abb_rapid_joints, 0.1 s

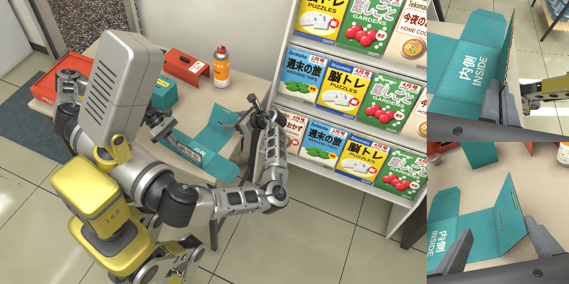R joints 59 31 -58 75 -69 69 -64, 509 -39 81, -7 82 -56, 100 6 -5, 72. L joints 54 60 -81 132 -97 38 -26, 305 47 50, 4 -77 -64, -100 -6 1, 1. Torso joints 355. Base. Camera -218 -579 1146, 45 40 -80, 64 -77 -2
T_ROB_R: MoveAbsJ [58.6,31.2,-58.5,75.4,-69.4,69.1,-63.7], vmax, fine, tool0;
T_ROB_R: g_MoveTo 72.1;
T_ROB_L: MoveAbsJ [54.5,60.3,-80.5,131.6,-97.3,38.0,-25.8], vmax, fine, tool0;
T_ROB_L: g_MoveTo 1.3;
Set_torso [355.2];
Set_base [0.0,0.0,0.0];

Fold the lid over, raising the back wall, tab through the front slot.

T_ROB_R: MoveAbsJ [56.8,32.9,-58.4,79.1,-70.1,67.1,-63.8], vmax, fine, tool0;
T_ROB_R: g_MoveTo 40.6;
T_ROB_L: MoveAbsJ [54.5,60.2,-80.5,131.4,-97.7,37.9,-25.6], vmax, fine, tool0;
T_ROB_L: g_MoveTo 3.0;
Set_base [-0.1,0.0,0.0];
